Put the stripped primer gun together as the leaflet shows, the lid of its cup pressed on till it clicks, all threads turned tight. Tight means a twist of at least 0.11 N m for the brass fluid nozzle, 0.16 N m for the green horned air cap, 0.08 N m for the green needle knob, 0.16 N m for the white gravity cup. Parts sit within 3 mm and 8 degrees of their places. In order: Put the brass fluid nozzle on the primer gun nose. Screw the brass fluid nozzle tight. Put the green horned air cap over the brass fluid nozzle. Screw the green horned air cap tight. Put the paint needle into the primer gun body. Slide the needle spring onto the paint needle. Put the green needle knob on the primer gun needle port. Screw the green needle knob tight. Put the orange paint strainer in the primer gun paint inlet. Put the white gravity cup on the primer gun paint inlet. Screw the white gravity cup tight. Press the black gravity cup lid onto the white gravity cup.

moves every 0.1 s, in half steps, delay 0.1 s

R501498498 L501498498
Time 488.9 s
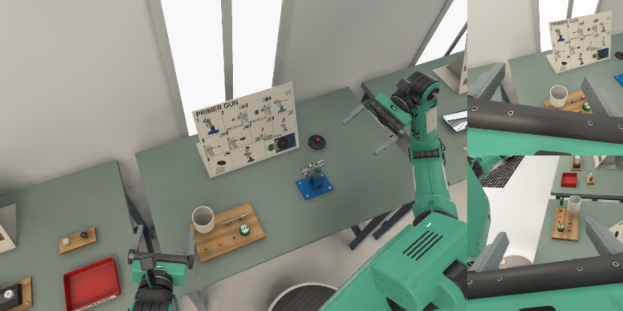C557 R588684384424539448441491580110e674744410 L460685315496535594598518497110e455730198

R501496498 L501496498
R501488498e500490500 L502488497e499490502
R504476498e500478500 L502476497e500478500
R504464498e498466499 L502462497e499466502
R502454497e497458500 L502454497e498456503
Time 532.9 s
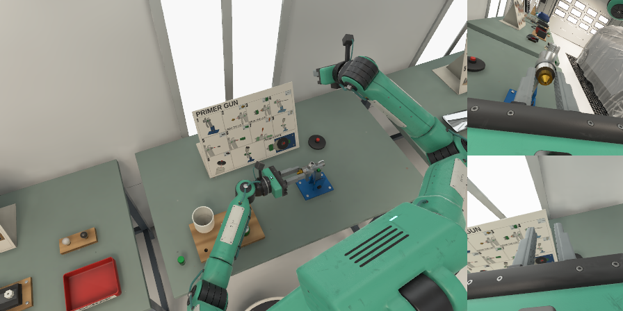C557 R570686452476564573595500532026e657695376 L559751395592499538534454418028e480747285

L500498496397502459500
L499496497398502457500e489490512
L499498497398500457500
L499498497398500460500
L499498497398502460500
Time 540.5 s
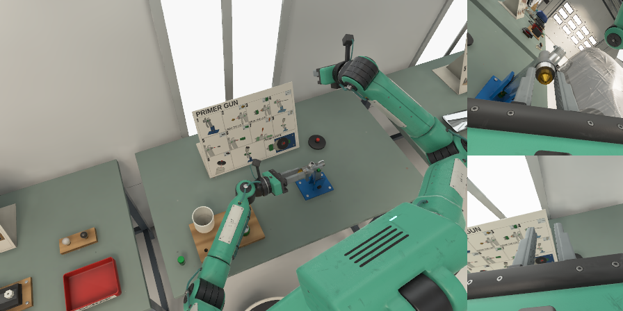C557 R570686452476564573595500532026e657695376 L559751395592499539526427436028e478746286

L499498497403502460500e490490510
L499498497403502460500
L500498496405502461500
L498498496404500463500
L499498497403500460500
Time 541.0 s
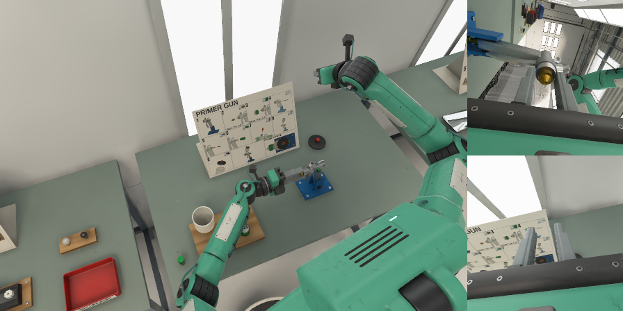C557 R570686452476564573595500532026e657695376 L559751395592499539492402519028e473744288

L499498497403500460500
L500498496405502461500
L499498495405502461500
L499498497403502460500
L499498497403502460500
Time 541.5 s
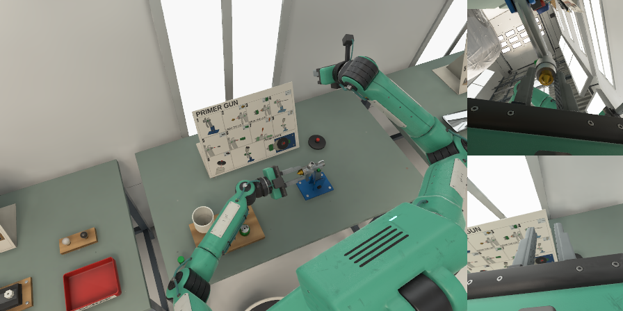C557 R570686452476564573595500532026e657695376 L559751395592499539464461585028e467739291

L499498497402500462500
L498500496402500462500
L498498496405502461500
L500498496403502460500
L500498496418500466500
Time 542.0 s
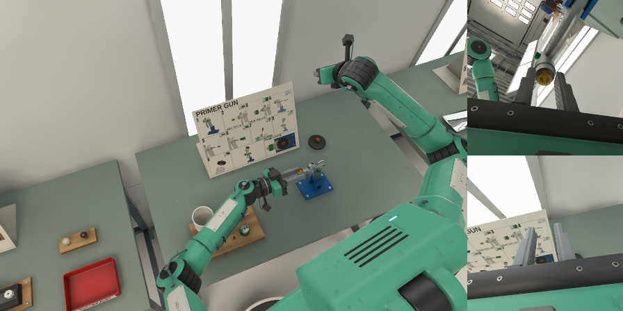C557 R570686452476564573595500532026e657695376 L559751395592499539468554578028e462732296

L499498497455500481500
hold
hold
L500496496500500500472
hold
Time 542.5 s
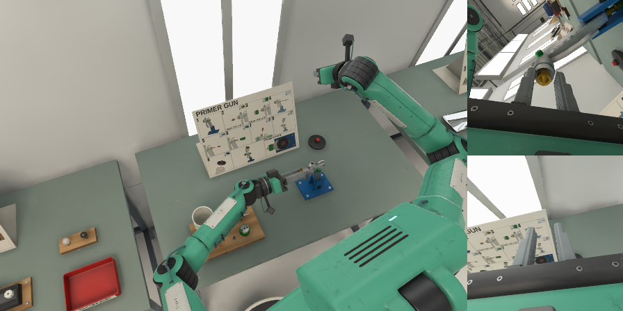C557 R570686452476564573595500532026e657695376 L559751395592499539473571565019e461731297

hold
hold
L499498497503500502500
L499498497533500515500
L499498497573500530500e521524487
L499498497595500539500
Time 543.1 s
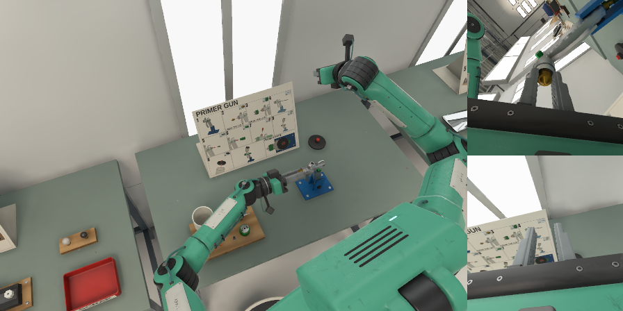C557 R570686452476564573595500532026e657695376 L559751395592500538467549581019e462733295

L499496497602498540500
L499496497600498539500
L500496496600500539500
L500494496602500540500
L501494494602500540500
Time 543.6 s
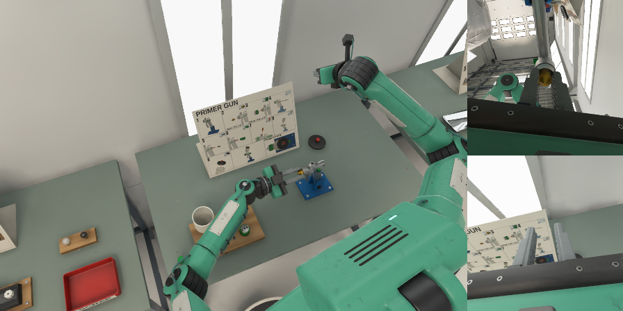C557 R570686452476564573595500532026e657695376 L559751395592500539468444577019e468739291

L501494494600500539500
L501496494603500538500
L502496492602500540500
L502496492602500540500
L502496492602500540500
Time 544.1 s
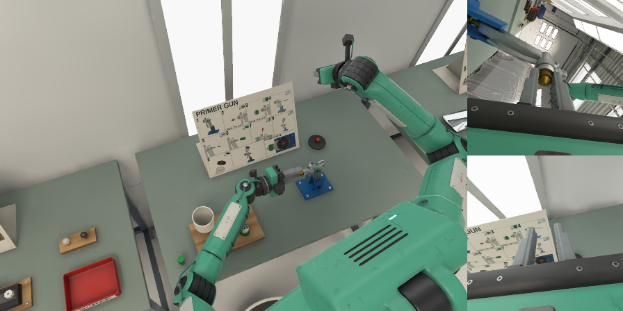C557 R570686452476564573595500532026e657695376 L559751395592500539497400507019e474744288

L502498492600500539500
L502498492602500540500
L502500492602500540500
L501500494601500542500
L501500494601500542500
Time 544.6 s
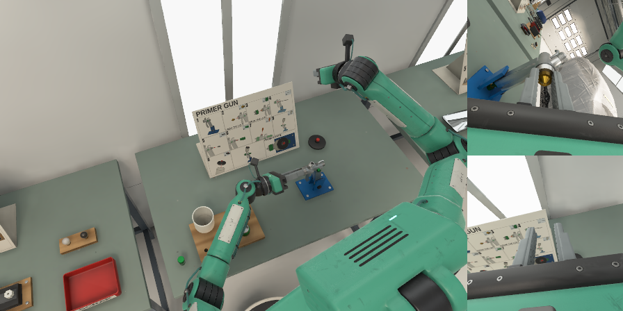C557 R570686452476564573595500532026e657695376 L559751395592499539531440426019e480747285

L501502494586500536500
L500502496569500528500
L500502496559500525500
L500502496556500523500
L499500497537500517500
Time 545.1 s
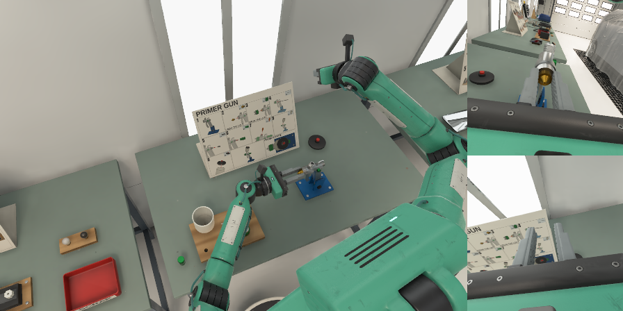C557 R570686452476564573595500532026e657695376 L559751395592499539539506408020e483748284

L499498497517500507500
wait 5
L502496497
hold
hold
L502496497541500517500
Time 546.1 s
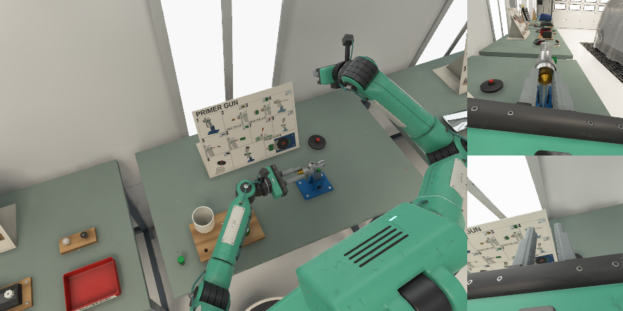C557 R570686452476564573595500532026e657695376 L559751395592499539538513409019e483748284

L500496496580500533500
L499496497598498538500
L499498497492500498500
L499498497
hold
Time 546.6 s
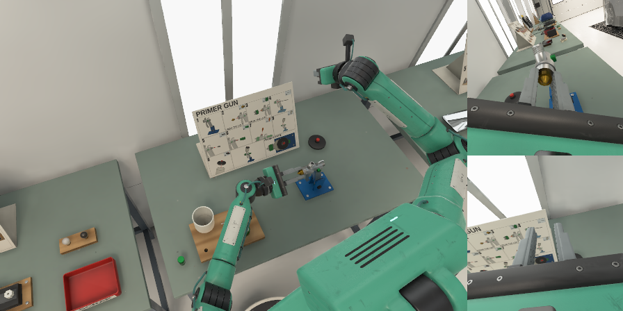C557 R570686452476564573595500532026e657695376 L559751395592500538535539415019e484748284

hold
hold
L499498497500500500510
L499498497500500500509
hold
hold
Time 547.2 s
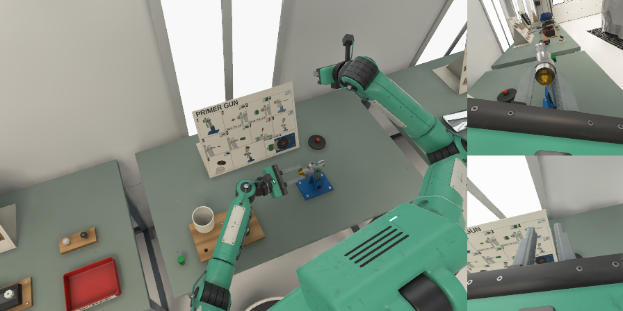C557 R570686452476564573595500532026e657695376 L559751395592500538535539415028e484748284

L499498497498500499500
L499498497476500489500
L498498496448500477500
L498500496433500473500
L498500496431500472500
L498500496451500481500
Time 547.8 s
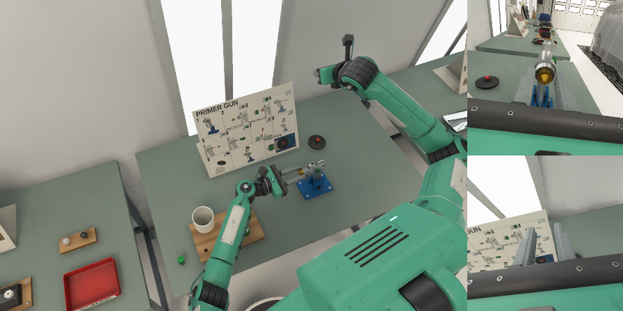C557 R570686452476564573595500532026e657695376 L559751395592499539538492408028e482748284

hold
hold
hold
L499496497500500500472
hold
hold
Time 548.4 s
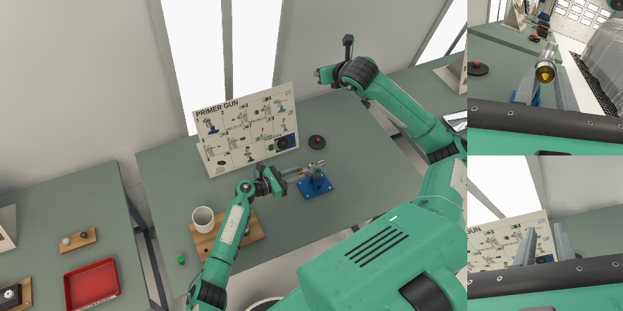C557 R570686452476564573595500532026e657695376 L559751395592500539538482409019e481748285

hold
L499498497510500503500
L499498497529500510500
L499498497546500517500
L499498497553500521500
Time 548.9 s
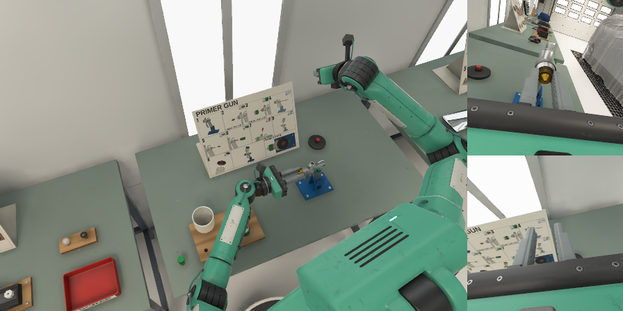C557 R570686452476564573595500532026e657695376 L559751395592499538538496408019e482748284

L499498497554500522500
L499498497554500522500
L499496497553498521500
L499496497553498521500
L499498497545500519500
